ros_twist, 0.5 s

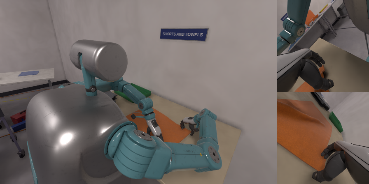R 636 -181 837, 15 -3 -99, 25 97 1, 56, tips 15 11 124, 21 82 125, 4 83 125. L 359 -103 876, 0 1 -100, 14 99 1, 56, tips 16 -11 124, 22 -82 125, 4 -82 125. Base. Camera -83 -407 1438, 65 63 -42, 71 -71 2

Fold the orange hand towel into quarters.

right_twist: {linear: {x: 0.000, y: 0.000, z: 0.000}, angular: {x: 0.00, y: 0.00, z: 0.00}}
right_gripper: {position: 0.056}
right_thumb: {thumb_x: 0.000, thumb_y: 0.000, thumb_z: 0.000}
right_index: {index_x: 0.000, index_y: 0.000, index_z: 0.000}
right_middle: {middle_x: 0.000, middle_y: 0.000, middle_z: 0.000}
left_twist: {linear: {x: 0.063, y: -0.025, z: 0.035}, angular: {x: 0.00, y: 0.01, z: 0.03}}
left_gripper: {position: 0.056}
left_thumb: {thumb_x: 0.000, thumb_y: 0.000, thumb_z: 0.000}
left_index: {index_x: 0.000, index_y: 0.000, index_z: 0.000}
left_middle: {middle_x: 0.000, middle_y: 0.000, middle_z: 0.000}
cmd_vel: {linear: {x: 0.000, y: 0.000}, angular: {z: 0.000}}
